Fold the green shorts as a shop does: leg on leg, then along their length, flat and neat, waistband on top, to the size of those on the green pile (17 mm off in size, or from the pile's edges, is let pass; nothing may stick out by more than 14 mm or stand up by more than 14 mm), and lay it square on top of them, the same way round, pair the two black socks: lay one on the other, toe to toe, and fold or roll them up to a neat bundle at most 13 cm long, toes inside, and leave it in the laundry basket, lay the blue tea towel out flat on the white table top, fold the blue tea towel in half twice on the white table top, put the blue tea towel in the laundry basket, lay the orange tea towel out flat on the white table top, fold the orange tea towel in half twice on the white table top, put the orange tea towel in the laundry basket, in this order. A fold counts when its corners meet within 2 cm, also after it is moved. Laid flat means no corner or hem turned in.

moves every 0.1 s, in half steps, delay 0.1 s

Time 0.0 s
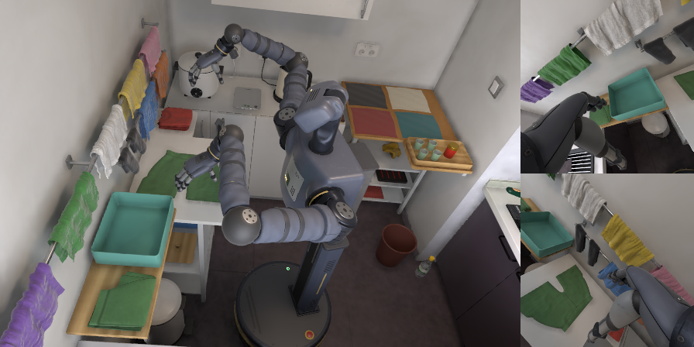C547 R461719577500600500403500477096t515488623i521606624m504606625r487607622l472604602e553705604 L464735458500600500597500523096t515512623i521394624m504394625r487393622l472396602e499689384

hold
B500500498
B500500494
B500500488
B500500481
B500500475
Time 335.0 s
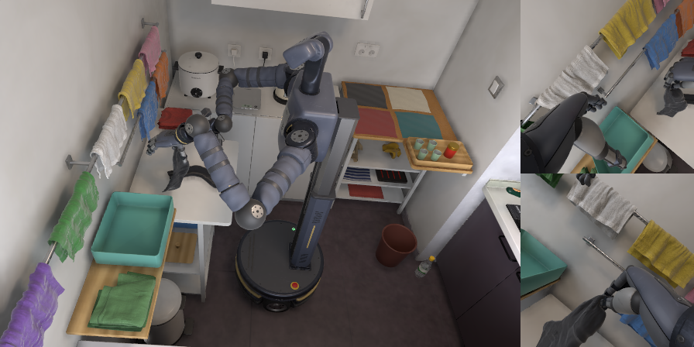C547 R432774539443582490420442485000t514542626i516554626m506545563r490543556l478542551e482746629 L437733485492600503592509463096t515512623i521394624m504394625r487393622l472397603e508730423

R528482518500490500500
R537476525500488500500
R541474526500486500500
R543474526500486500500e514478545
R544476527500488500500
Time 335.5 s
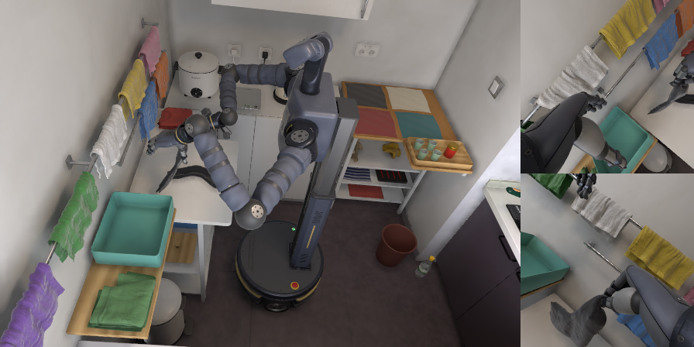C547 R439769543444582485421442478000t514542626i516554626m506545563r490543556l478542551e484743637 L437733485492600503592509463096t515512623i521394624m504394625r487393622l472397603e508730423

R544482527500488500500
R542486528500486500500
R540492528500482500500
R536496527500480500500
R535500524501476498500e539480561
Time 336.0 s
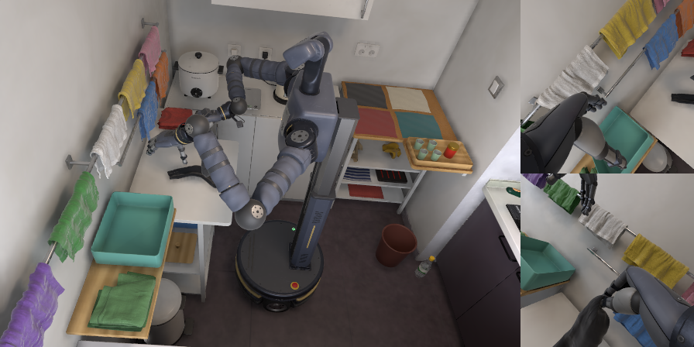C547 R451765550446581478425442468000t514542626i516554626m506545563r490543556l478542551e490740650 L437733485492600503592509463096t515512623i521394624m504394625r487393622l472397603e508730423

R535500524501474498500e545478562
R533500522500472500500e550482559
R532500521500474500500e550484553
R524498517500480500500e539482540
R518500511498486499500e528488526
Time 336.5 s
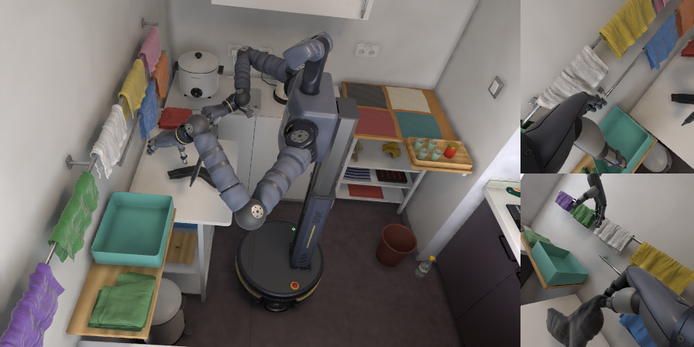C547 R460765556453582466434442451000t513542626i516554626m506545563r490543556l478542551e502735665 L437733485492600503592509463096t515512623i521394624m504394625r487393622l472397603e508730423

R509500505
hold
hold
hold
hold
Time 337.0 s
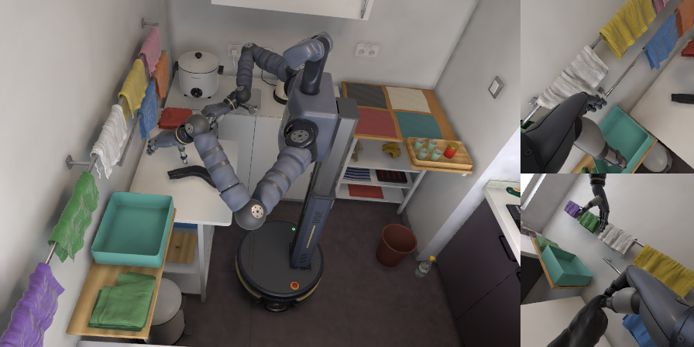C547 R463765557456581463437442448000t513542626i516554626m506545563r490543556l478542551e506733669 L437733485492600503592509463096t515512623i521394624m504394625r487393622l472397603e508730423

hold
hold
hold
hold
hold
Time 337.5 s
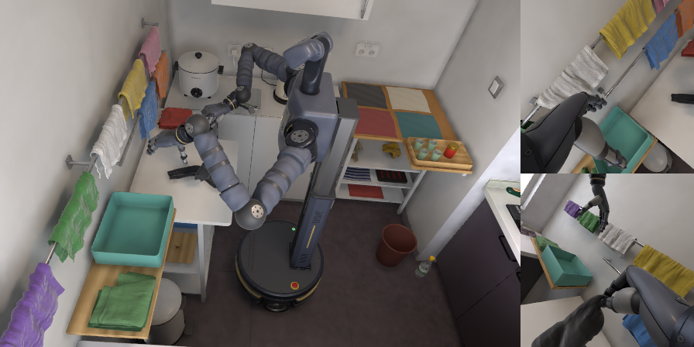C547 R463765557455581463437442448000t513542626i516554626m506545563r490543556l478542551e506733669 L437733485492600503592509463096t515512623i521394624m504394625r487393622l472397603e508730423

hold
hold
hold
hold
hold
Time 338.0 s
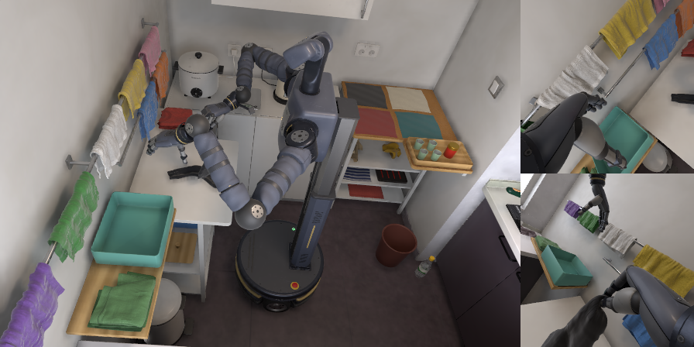C547 R463765557456581463437442448000t513542626i516554626m506545563r490543556l478542551e506733669 L437733485492600503592509463096t515512623i521394624m504394625r487393622l472397603e508730423

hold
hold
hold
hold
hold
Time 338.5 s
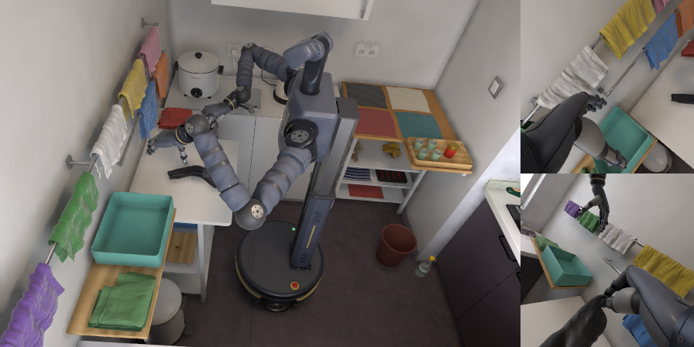C547 R463765557456581463437442448000t513542626i516554626m506545563r490543556l478542551e506733669 L437733485492600503592509463096t515512623i521394624m504394625r487393622l472397603e508730423

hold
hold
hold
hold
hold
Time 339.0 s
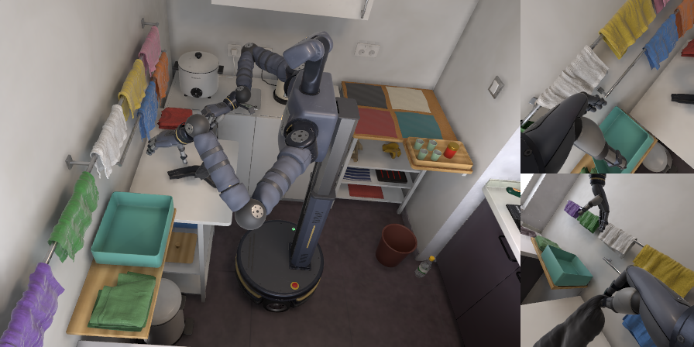C547 R463765557456581463437442448000t513542626i516554626m506545563r490543556l478542551e506733669 L437733485492600503592509463096t515512623i521394624m504394625r487393622l472397603e508730423

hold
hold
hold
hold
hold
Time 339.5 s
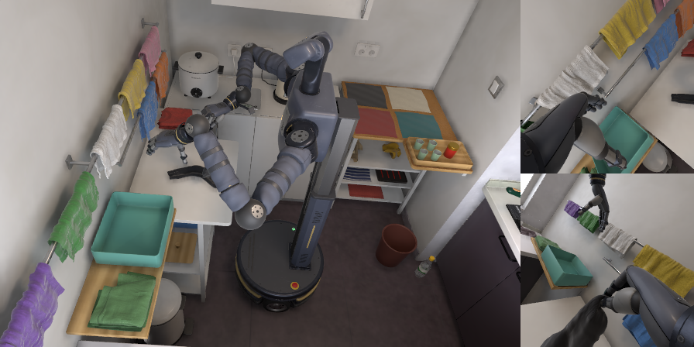C547 R463765557456581463437442448000t513542626i516554626m506545563r490543556l478542551e506733669 L437733485492600503592509463096t515512623i521394624m504394625r487393622l472397603e508730423

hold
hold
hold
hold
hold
